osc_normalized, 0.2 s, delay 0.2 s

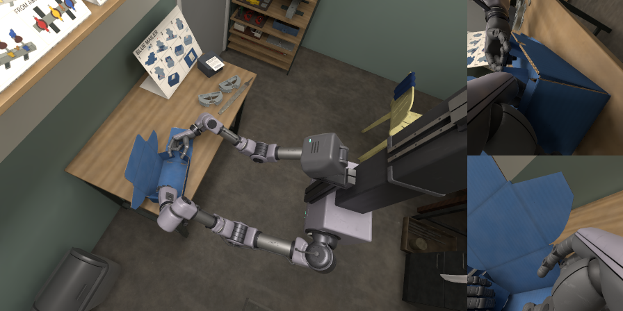R 716 -52 903, -11 93 -35, 99 12 -1, 22, tips 21 22 124, 23 73 125, 5 44 73, -11 40 65, -27 37 58. L 700 151 863, 50 3 -87, -7 100 0, 37, tips 14 -20 123, 23 -74 126, 5 -70 124, -12 -66 122, -32 -67 109. Base. Camera 429 355 1940, 3 -43 -90, -96 -27 10

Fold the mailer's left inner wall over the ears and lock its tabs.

[0.000, 0.000, 0.000, 0.000, 0.000, 0.000, 0.45, -0.010, -0.008, 0.006, 0.000, 0.000, 0.000, 0.000, 0.000, 0.000, 0.000, 0.000, 0.000, 0.000, 0.000, 0.000, 0.000, 0.000, 0.000, 0.000, 0.000, 0.000, 0.26, 0.000, 0.000, 0.000, 0.000, 0.000, 0.000, 0.000, 0.000, 0.000, 0.000, 0.000, 0.000, 0.000, 0.000, 0.000, 0.000, 0.000, 0.000]
